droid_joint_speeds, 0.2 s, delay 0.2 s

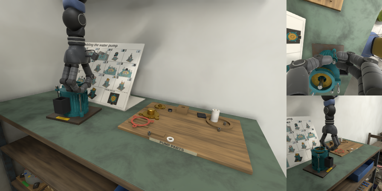R joints 96 29 -124 113 -59 -7 -6, 639 -128 130, -1 0 -100, -100 7 0, 9, tips 0 -17 159, 15 15 160, -15 15 160. Torso joints 900. Base. Camera 141 -498 303, 93 20 -30, 22 -97 4

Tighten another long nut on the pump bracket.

[-0.01, 0.00, 0.00, -0.01, 0.00, 0.00, 0.00, 1.00, 0.000, 0.022, 0.000, 0.000, -0.027, -0.001, 0.000, -0.023, 0.001, 0.000, 0.000, 0.000, 0.00]
